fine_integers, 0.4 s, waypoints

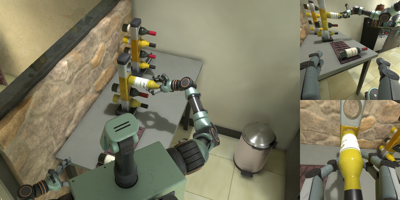R 694 -424 254, 76 54 -37, 63 -76 18, 41, tips 0 -29 145, 12 33 146, -12 27 146. L 442 106 134, 19 -96 -19, -98 -20 1, 126, tips 0 75 145, 12 -74 147, -12 -74 147. Base. Camera -384 153 1327, 63 -34 -70, -47 -88 0
69354,-42439,25379,-22278,-9566,-16030,4131,0,-2865,14468,1151,3271,14650,-1152,2681,14614,44248,10572,13365,15184,-12238,12329,12610,0,7513,14545,1152,-7406,14654,-1151,-7406,14654,0,0,0

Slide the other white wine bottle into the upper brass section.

73076,-39171,25576,-22202,-9547,-16172,2649,0,457,12997,1151,459,13832,-1151,179,13722,44208,10616,13374,15169,-12243,12344,12610,0,7516,14543,1151,-7410,14652,-1151,-7410,14652,1,-5,2
